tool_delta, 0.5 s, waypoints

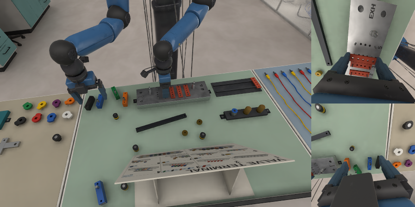R -302 498 413, 0 100 0, -98 0 -19, 94. L 0 592 527, 0 100 0, -10 0 99, 75. Base. Camera 659, -6 80 60, 100 7 0

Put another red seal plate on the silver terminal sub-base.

L500500513500500500489 B500500500
